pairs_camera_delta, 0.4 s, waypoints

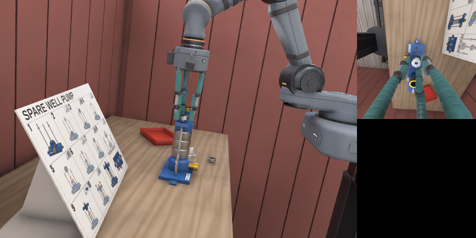R 15 -13 925, -13 97 22, -76 5 -65, 36. Base. Camera 410, 13 -96 -23

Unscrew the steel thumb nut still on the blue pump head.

position x=+0 y=+0 z=+0 rotation rx=-5.4 ry=+42.8 rz=+9.8 grip=-13
